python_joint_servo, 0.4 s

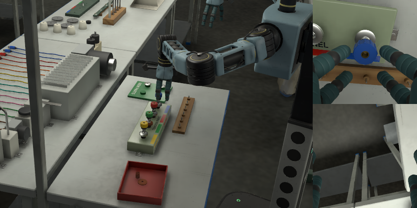R joints 112 55 -94 111 -73 98 148, 426 -205 285, 0 0 -100, 0 100 0, 112, tips 19 -66 131, 19 66 131, -19 66 131, -19 -66 131. L joints 71 69 -80 116 -99 86 -21, 419 281 104, 0 0 -100, 37 -93 0, 33, tips 19 25 131, 19 -25 131, -19 -24 131, -19 24 131. Torso joints 748. Base. Camera -331 1830 981, 40 -79 -47, -88 -48 6
right.servo_j([1.955, 0.953, -1.637, 1.941, -1.273, 1.719, 2.575])
right.gripper.move(0.112)
right.move_thumb(0.019, -0.066, 0.131)
right.move_index(0.019, 0.066, 0.131)
right.move_middle(-0.019, 0.066, 0.131)
right.move_ring(-0.019, -0.066, 0.131)
left.servo_j([1.237, 1.206, -1.390, 2.028, -1.736, 1.505, -0.373])
left.gripper.move(0.033)
left.move_thumb(0.019, 0.025, 0.131)
left.move_index(0.019, -0.025, 0.131)
left.move_middle(-0.019, -0.024, 0.131)
left.move_ring(-0.019, 0.024, 0.131)
torso.move(0.748)
base.move(0.000, 0.000, 0.000)

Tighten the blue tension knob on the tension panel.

right.servo_j([1.953, 0.954, -1.639, 1.944, -1.276, 1.716, 2.575])
left.servo_j([1.225, 1.129, -1.370, 1.964, -1.754, 1.525, 0.765])
left.gripper.move(0.032)
left.move_thumb(0.019, 0.024, 0.131)
left.move_index(0.019, -0.024, 0.131)
left.move_ring(-0.019, 0.025, 0.131)
torso.move(0.750)
